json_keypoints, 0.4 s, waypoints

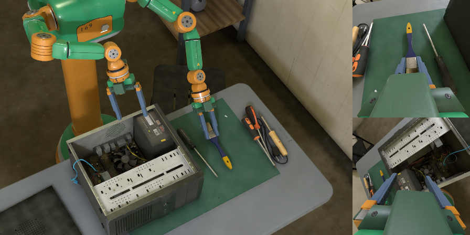R 463 -30 280, 50 4 -86, -53 -78 -34, 80. L 533 271 36, 72 -7 -69, -9 -100 1, 29. Camera 1364 -487 1690, -47 33 -81, 51 86 6
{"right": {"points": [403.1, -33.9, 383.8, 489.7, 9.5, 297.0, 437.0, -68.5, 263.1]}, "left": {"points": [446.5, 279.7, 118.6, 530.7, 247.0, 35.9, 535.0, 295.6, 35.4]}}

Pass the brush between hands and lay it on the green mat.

{"right": {"points": [403.5, -32.8, 383.8, 490.3, 10.0, 297.0, 437.7, -68.1, 263.4]}, "left": {"points": [445.9, 280.6, 107.6, 530.3, 252.3, 24.9, 534.1, 290.9, 24.6]}}
